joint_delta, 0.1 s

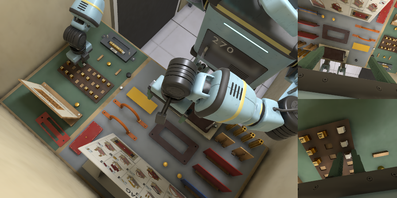R joints 67 74 -81 84 84 -65 101, 400 -542 31, 1 1 -100, -100 2 -1, 22. L joints 117 -2 -82 65 -78 104 -110, 459 -60 398, 0 0 -100, 0 -100 0, 110. Torso joints 506. Base. Camera 729 6 1115, -33 -16 -93, -62 78 9

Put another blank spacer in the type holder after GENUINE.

R500500500500500500500478 B500500500
